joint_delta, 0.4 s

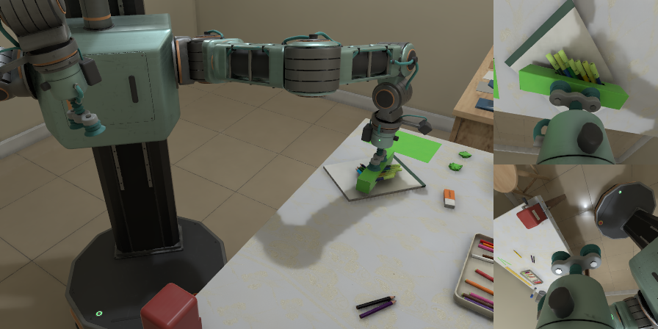R joints 145 8 69 93 59 -53 58, 454 15 314, 2 17 -99, -79 -60 -12, 40. L joints 106 21 -88 106 -79 -12 -172, 274 633 45, 1 -1 -100, 71 -70 1, 0. Torso joints 521. Camera 1063 159 636, -81 15 -57, 18 98 0

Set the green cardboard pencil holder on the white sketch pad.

R500500500501500500500500 L511502523503531499495500
